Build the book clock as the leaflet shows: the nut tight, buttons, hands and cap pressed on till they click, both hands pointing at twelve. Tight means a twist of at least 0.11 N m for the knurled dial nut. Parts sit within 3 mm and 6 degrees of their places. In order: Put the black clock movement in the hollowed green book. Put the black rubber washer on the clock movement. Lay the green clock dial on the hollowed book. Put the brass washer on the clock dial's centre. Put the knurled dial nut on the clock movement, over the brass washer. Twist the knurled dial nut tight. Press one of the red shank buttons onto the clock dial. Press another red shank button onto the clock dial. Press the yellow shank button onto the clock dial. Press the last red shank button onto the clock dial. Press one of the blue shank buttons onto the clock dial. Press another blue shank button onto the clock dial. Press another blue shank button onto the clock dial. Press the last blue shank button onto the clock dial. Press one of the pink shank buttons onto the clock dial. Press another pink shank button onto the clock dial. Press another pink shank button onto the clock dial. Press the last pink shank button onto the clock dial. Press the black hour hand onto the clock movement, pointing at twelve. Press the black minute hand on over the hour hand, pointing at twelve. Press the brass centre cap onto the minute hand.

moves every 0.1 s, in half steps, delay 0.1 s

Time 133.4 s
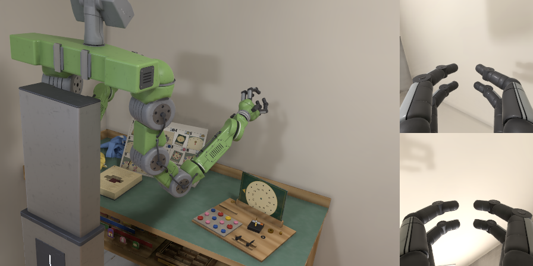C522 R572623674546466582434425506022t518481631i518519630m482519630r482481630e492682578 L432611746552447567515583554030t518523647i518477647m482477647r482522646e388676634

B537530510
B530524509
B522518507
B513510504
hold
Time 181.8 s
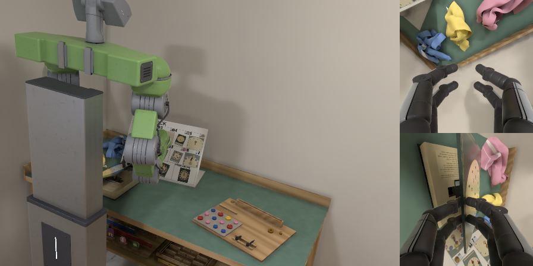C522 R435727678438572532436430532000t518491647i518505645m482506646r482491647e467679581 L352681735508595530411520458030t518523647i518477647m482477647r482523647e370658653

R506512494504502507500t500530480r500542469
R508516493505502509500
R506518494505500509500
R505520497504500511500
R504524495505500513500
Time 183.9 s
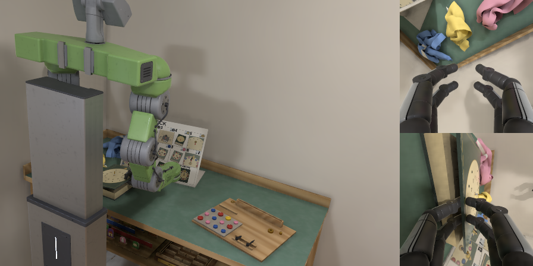C522 R437742676419542541463409519000t518489647i518505646m482506646r482490648e467687582 L353681735507595530411520458030t518523647i518477647m482477647r482523647e370658653

Rt500500499i500502500m500502500r500500499
Rt500499499i500503500m500503500r500499499
Rt500495499i500508500m500508500r500495499
Rt500494500i500507501r500495499
Rt500496500r500496499
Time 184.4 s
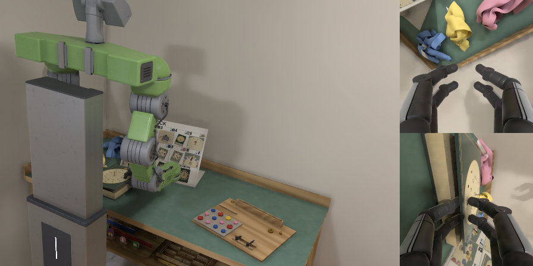C522 R437742676419542541462409519014t518483647i518513646m482513646r482485647e467687582 L352681735508595530411520458030t518523647i518477647m482477647r482523647e370658653

Rt500501500i500503501r500497499
hold
Rt500503499i500496499m500497499r500503499
R501498497498500497500t500505498i500490497m500492498r500508498
R502494496496500493500t500506498i500489496m500490497r500510498
R504492495494500490500m500493498
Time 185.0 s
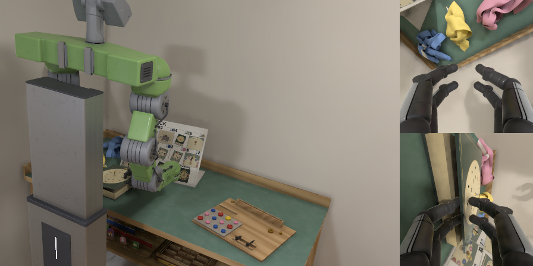C522 R437741676420545540460411521004t518487645i518508644m482509644r482488645e467686581 L353681736507595530411520458030t518523647i518477647m482477647r482523647e370658653

R508498493494500485500t500502500i500498500m500498500r500504500
R509502492493500484500t500500501i500500501m500501501r500502500
R510504494494500485500t500499501i500501501m500502501r500501500
R510506494492500486500t500499500i500501500r500500499
R510506494493500488500t500499500i500501500m500502501r500499500
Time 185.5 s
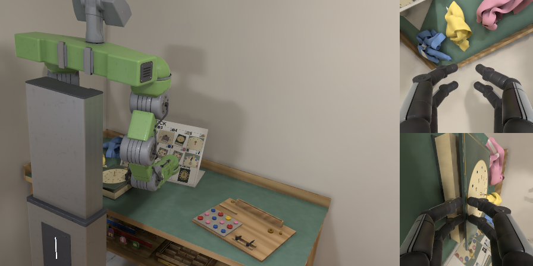C522 R439742675426556537450417526006t518487646i518509646m482510645r482488646e467685580 L352681735508595530411520458030t518523647i518477647m482477647r482523647e370658653

R512496493496500489500t500501500i500499500m500500501r500501500
R515480491t500499500i500505500m500504500r500498500
R520462486497500495500t500497501i500506501m500505501r500496501
R522444487495500491500i500506501
R514440485493500484500
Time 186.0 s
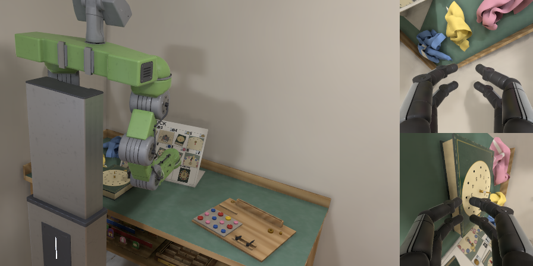C522 R444736673432565535443424530014t518484647i518514646m482515647r482485647e466683578 L353681735508595530411520458030t518523647i518477647m482477647r482523647e370658653

R499446482488498477500
R488454479486498473500
R486460480486500473500
R487466482487500475500
R488472484488500479500
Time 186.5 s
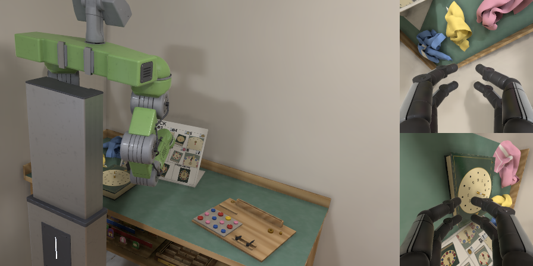C522 R442725668449582527427442537016t518484647i518516646m482516647r482484647e466677575 L353681735507595530411520458030t518523647i518477647m482477647r482523647e370658653

R491480489492500486500
hold
hold
R501500497500498500500
hold
